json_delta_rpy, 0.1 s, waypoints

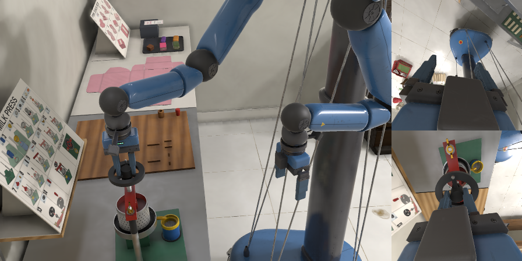R 634 9 298, 0 0 -100, -97 24 0, 31. L 220 216 245, 0 0 -100, 0 -100 0, 94. Base. Camera 802 1038 1115, -29 -77 -57, -92 38 -5

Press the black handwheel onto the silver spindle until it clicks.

{"right": {"position": {"x": -0.1, "y": -1.0, "z": -10.4}, "rotation": {"roll": -0.2, "pitch": 0.0, "yaw": -0.5}, "grip": 0.21}, "left": {"position": {"x": 0.2, "y": 0.0, "z": 0.4}}, "base": {"forward": -0.1, "left": -0.4, "turn_left": 0.0}}
